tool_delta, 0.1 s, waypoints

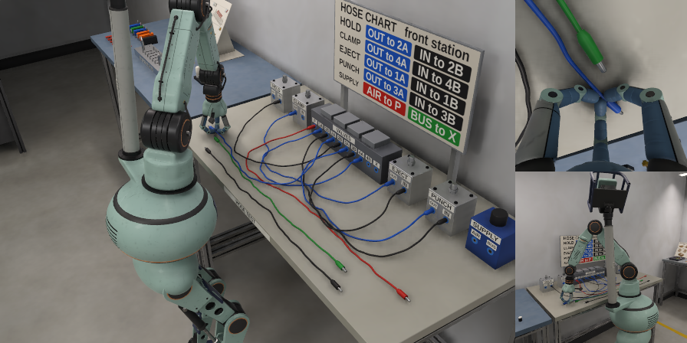R -222 1002 1771, -5 99 12, -83 -11 54, 5, tips 0 -12 133, 12 6 134, -5 2 134. Base. Camera 1004, -4 56 83, 100 7 0

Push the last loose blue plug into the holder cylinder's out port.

R493502460500500500495t500504498i494498496m503499497 B501500500
